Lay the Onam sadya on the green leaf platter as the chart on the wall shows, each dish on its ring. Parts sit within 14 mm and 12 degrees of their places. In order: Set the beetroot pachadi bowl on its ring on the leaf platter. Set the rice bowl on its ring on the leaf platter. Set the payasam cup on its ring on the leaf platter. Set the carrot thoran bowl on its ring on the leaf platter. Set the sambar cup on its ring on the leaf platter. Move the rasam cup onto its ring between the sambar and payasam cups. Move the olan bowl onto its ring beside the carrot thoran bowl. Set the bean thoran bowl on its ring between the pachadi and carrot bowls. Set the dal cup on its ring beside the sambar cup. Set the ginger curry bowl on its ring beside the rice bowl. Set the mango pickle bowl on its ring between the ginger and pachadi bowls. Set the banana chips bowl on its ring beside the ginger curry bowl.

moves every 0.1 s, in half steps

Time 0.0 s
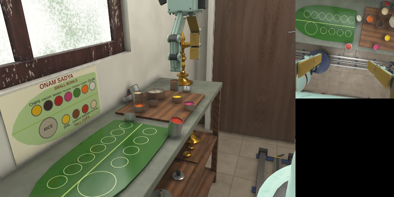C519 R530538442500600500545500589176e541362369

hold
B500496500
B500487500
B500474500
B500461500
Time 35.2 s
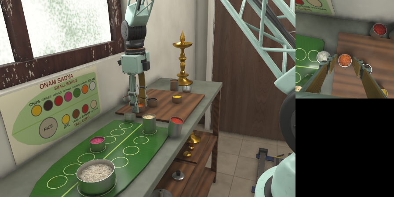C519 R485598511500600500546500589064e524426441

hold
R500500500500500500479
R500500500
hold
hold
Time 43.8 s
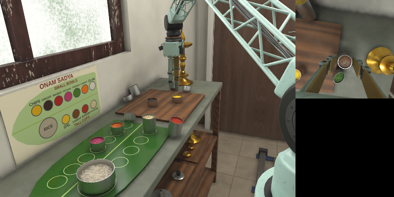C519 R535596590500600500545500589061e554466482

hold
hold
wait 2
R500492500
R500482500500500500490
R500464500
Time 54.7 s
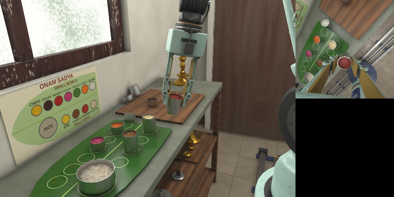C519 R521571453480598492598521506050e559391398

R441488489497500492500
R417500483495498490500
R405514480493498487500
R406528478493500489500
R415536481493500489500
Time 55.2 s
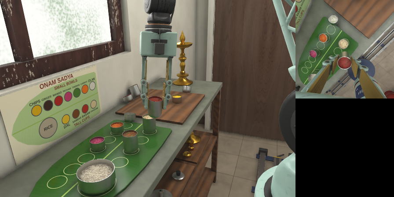C519 R501573449493599488599508506050e543394399

R433548484495500494500
R445558489495500494500
R465562491496500496500
R480562496496500496500
R494554497
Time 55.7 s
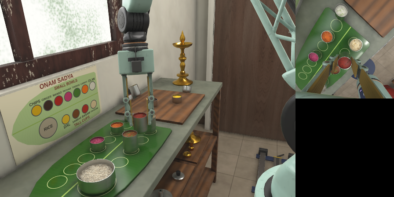C519 R489587446501599483600500507050e526404409

R498542500
R502526500
R500516500
R500508500
R500506500500500500514
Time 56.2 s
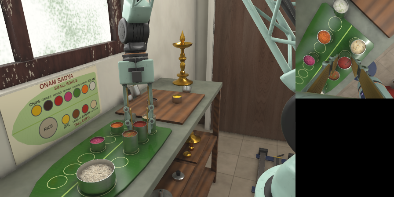C519 R489594446501599483600501506050e523408414

hold
hold
hold
hold
hold
R500488502
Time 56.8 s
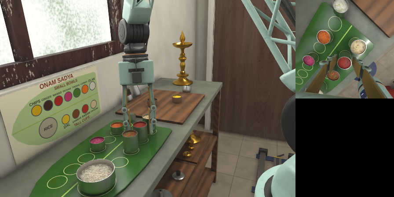C519 R489595446501598483600500506065e523408414

R499472506
R499450516500502500500
R496440528498506500509
R492444547496508502500
R486456569494510501500
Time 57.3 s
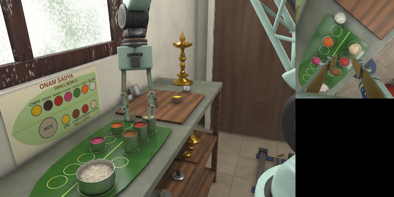C519 R488582453499598482600501502069e528404411

R482474589492514503500
R477486602492516503500
R477500608492518503500
R477506608494518503500
R479512607496518506500
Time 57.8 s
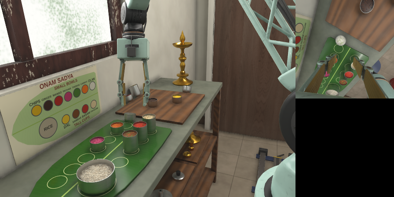C519 R482579479494596474599503488074e529413426

R477512600496516506500
R481516585498512504500
R482522565500510504500
R489522537
R494520518502504502500
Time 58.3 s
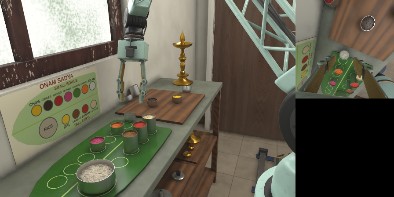C519 R478583496490595472598504479074e527424440

R496512504
hold
hold
hold
R498512496
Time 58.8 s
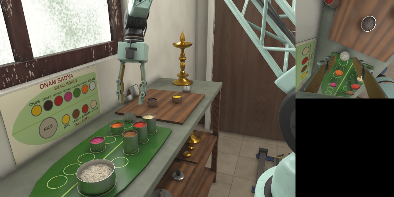C519 R478585496489596472598505479074e527425441

R499526492
R495544488
R493554485
R493554485
R495544488500500500491
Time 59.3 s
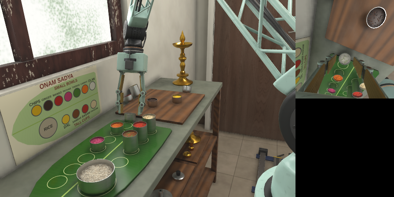C519 R476596493489595472598505479074e524429444

R497530492
R498518496
R500508498
hold
hold
R500498500502500500478
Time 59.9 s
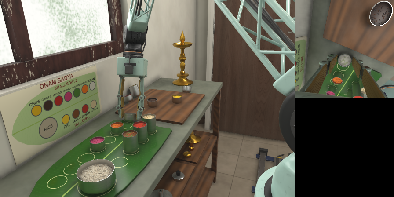C519 R476600492489595472598505479065e522431445

hold
hold
hold
hold
hold
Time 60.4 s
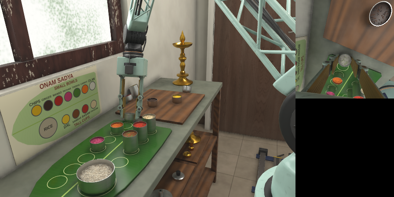C519 R476600492489596473598505479051e522431445

hold
R500490500
R500476500
R500452500
R500436500
R500438500498500500500
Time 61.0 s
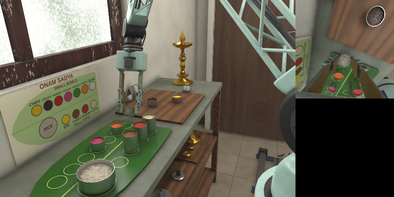C519 R476591492489596473598505479051e524426441

R500456500
R500480500
hold
hold
hold
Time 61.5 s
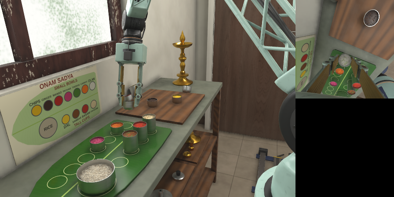C519 R476585492489595472598505479051e526424439

R497500488504500500500
R492500473508500497500
R488500457517500493500
R484502448523498490500
R486512449525498488500
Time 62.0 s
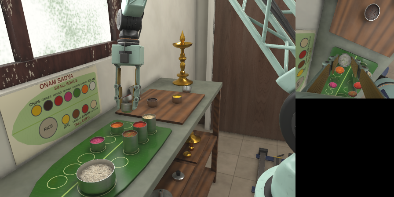C519 R474586484492598482598504479051e523418430

R488522457525498488500
R490532471519498492500
R493536483515500493500
R497540494510500495500
R498538498506500497500
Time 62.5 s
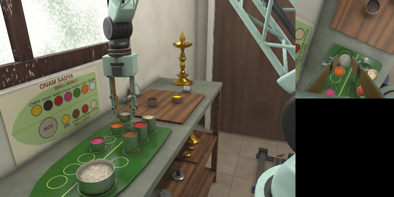C519 R472594478500600498598500480051e516416422

R500530500
R500518500
R500508500
R500506500500500500514
hold
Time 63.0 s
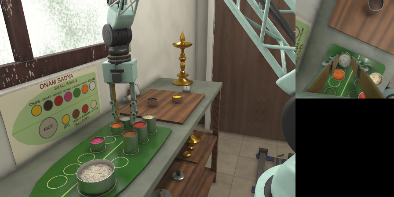C519 R472599478500600500598500480051e514418423

hold
hold
hold
hold
R500486500
R502468502
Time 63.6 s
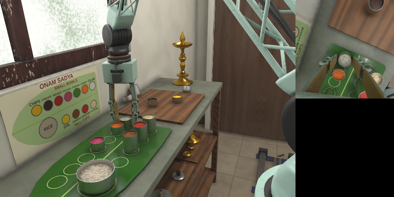C519 R472598478500600500598500480065e514418423

R511444511
R522432528500502502509
R542432550498506502500
R556444571496506502500
R567460584494506499500
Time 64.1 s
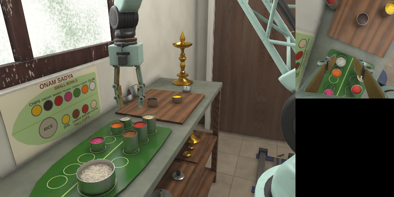C519 R479583487499600499597501478074e524411421

R573472589496506500500
R575484591496508500500
R576490593498508502500
R574496595498508500500
R574498593498508500500
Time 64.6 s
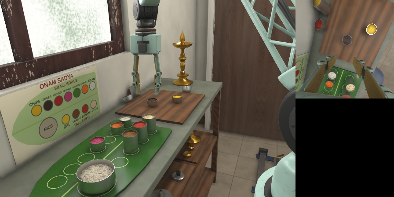C519 R498578510497600494596502472074e537415434

R573502591498508500500
R577504591498508500500
R575504591498508500500
R574508593498508500500
R575506591500508500500
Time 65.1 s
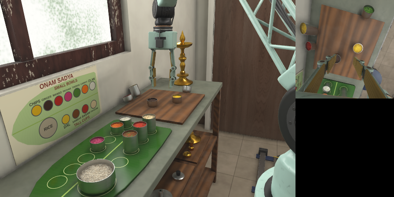C519 R517578533495599490594501465074e547425449

R574506593500508500500
R572506592500508500500
R572508592498508502500
R573506591500506502500
R574506593500506500500
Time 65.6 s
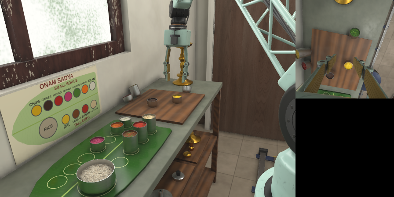C519 R536579557492599487591502459074e558439465

R573508589500506500500
R569510586500506500500
R560514573
R545518558502504500500
R529522537
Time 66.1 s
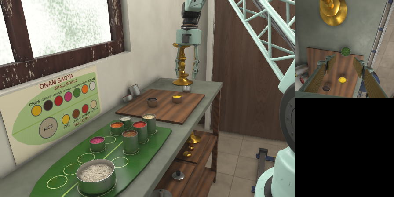C519 R552581576491598485589502455074e568457478

R515520517
R503512506
R500504502502500498500
hold
hold
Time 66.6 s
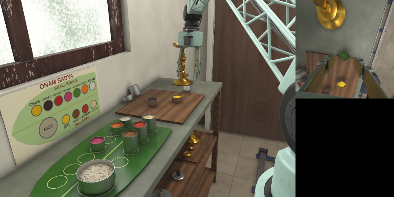C519 R554584579491599486589501454074e569460480

R498510498
R496524496
R497544494
R497554494
R497552494
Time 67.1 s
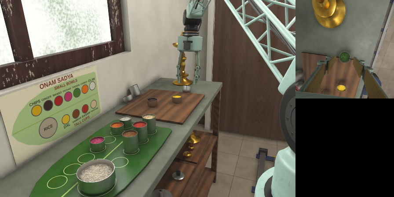C519 R553592578491599486589501455074e568462481

R495544494500500500490
R496528496
R498518498
hold
R500502500
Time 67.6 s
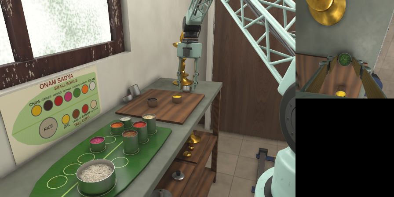C519 R552599577491599486589501455064e568464482

hold
R500500500500500500479
hold
hold
hold
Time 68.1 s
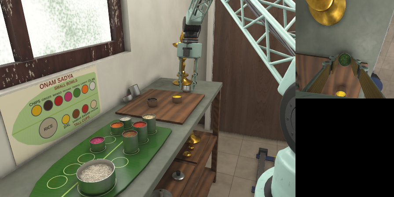C519 R552599577491599486589501455050e568464482

R500496500
R500488500
R500474500500500500490
R500456500
R500450500
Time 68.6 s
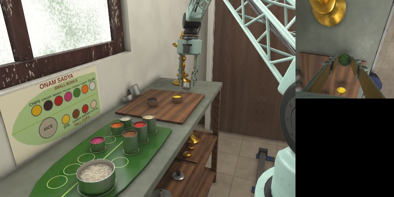C519 R552593577491599486589502455050e568462481

R500460498
R500478500
hold
hold
hold
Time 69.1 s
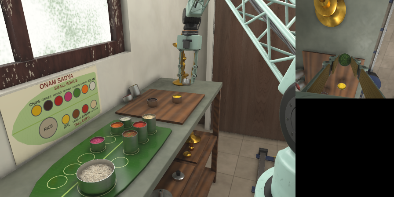C519 R552589577491599486589501455050e568460480

hold
R498486496
R495470490502500498500
R480452472
R464446451504500496500
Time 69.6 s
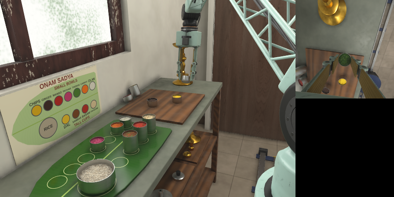C519 R550582573492599488589502454050e567454476

R448454431504500496500
R437462416506500497500
R433476410504500496500
R432482408504500496500
R431490410504498496500
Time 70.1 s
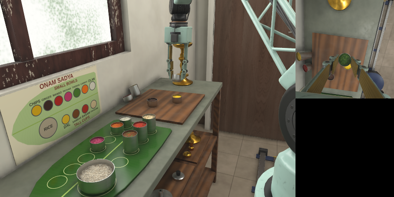C519 R534575551495600495589502454050e558432458

R432492408504498494500
R431492410504500494500
R432492408504500496500
R432494408504500496500
R434494408504500496500
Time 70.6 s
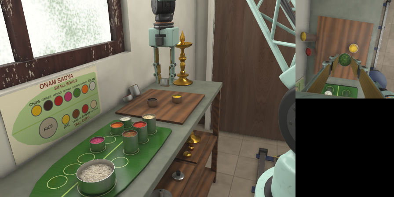C519 R516574528500600502589501455050e547417439

R432494408506500497500
R432494408506498497500
R432494408506500497500
R433496410506500495500
R433496410506500497500
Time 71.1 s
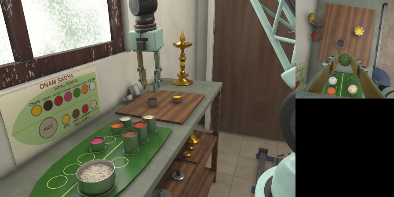C519 R499572504505599511589501455050e536407421

R431498410504500496500
R432498408504500496500
R432502408506498497500
R433504410506498497500
R432508408504500496500
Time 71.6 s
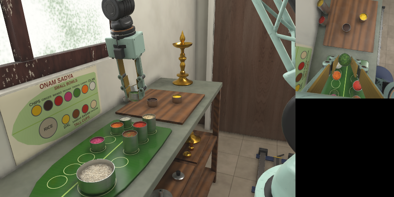C519 R481573480508598519590501456050e526402405

R431512410504500496500
R433518410504500496500
R433526410504500498500
R435534412504500498500
R443544421504500498500
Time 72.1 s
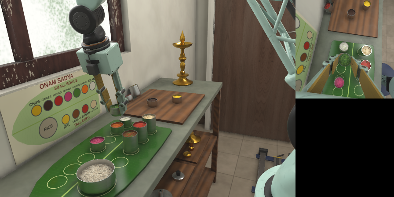C519 R464579458512596526589501455050e512403393

R448556431502500498500
R462566449500500498500
R477566468500498500500
R489560485500498502500
R497548494
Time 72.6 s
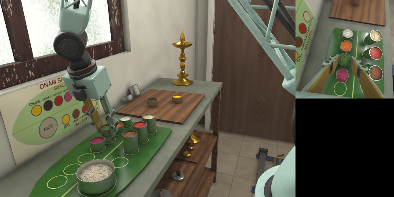C519 R457595448514595528590500456050e496411392

R498532498
R500520500
R500510500500500500500
R502506500500500500515
hold
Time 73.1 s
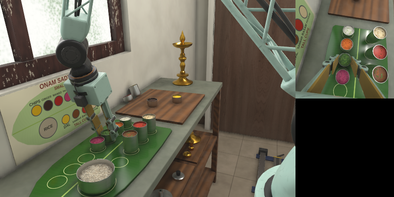C519 R457599448513595528590500456050e493414394

hold
hold
R500500500
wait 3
R498488496
R497472494
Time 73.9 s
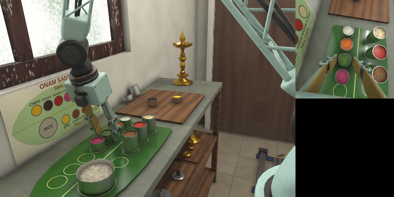C519 R457598448514595528590500456065e493414394

R496448498500494500500
R497432512500486500500
R505430541500478500500
R512438569500472500509
R518454594500468500500
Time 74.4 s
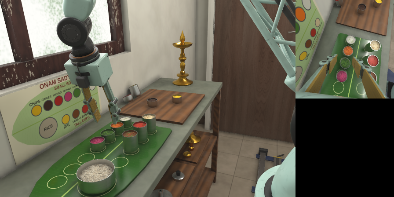C519 R458583454509595529595500469066e505405391

R523464604500466498500
R525474610502464498500
R525480610504462500500
R525486605504462500500
R526490601504462500500
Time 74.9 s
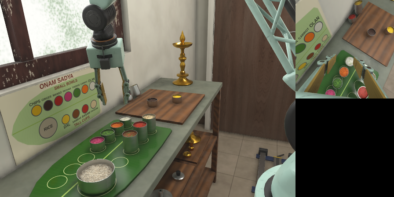C519 R464576481500595530600500502074e517405402

R522494592504464500500
R521494586504466500500
R519498580504468500500
R520498576504468500500
R518498570504472500500
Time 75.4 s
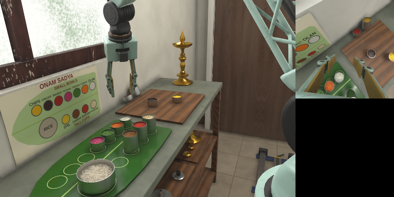C519 R469575503491595529595500532074e524407414

R516498566502474500500
R516500568502474500500
R518500576502470500500
R519498582504468500500
R521496584504468500500
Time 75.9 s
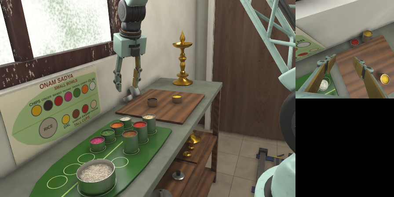C519 R473574521484595526584499555074e529412426

R523500586502468502500
R522498590502468502500
R526498601502466500500
R525498607504464500500
R527500609504466502500
